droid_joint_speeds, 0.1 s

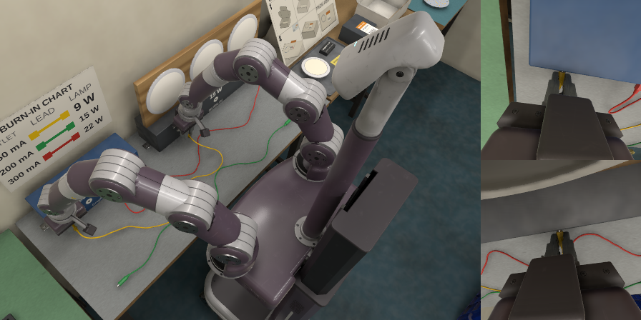R joints -19 30 20 96 -8 25 25, 483 -58 53, 17 0 -98, 1 -100 0, 12. L joints 29 36 16 88 9 31 -37, 483 407 53, 17 0 -99, 0 -100 0, 12. Torso joints 640. Base. Camera -132 469 1118, 32 -45 -84, -76 -65 6

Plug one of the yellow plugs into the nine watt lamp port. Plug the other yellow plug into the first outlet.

[0.01, 0.03, -0.01, -0.03, 0.01, 0.02, -0.02, 1.00, -0.03, 0.03, -0.03, -0.05, -0.02, 0.05, 0.05, 1.00, 0.000, 0.000, 0.000, 0.00]
